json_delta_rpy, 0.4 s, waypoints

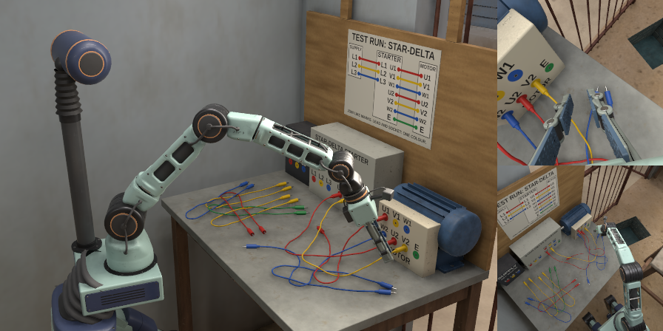R 683 -279 100, 43 -18 -88, -43 -90 -2, 29. Base. Camera -121 -1508 949, 29 87 -38, 95 -32 -1

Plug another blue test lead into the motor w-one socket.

{"arm": {"position": {"x": -19.3, "y": -17.1, "z": -37.4}, "rotation": {"roll": -1.6, "pitch": -1.3, "yaw": -19.1}}, "base": {"forward": -0.1, "left": 0.0, "turn_left": 0.0}}
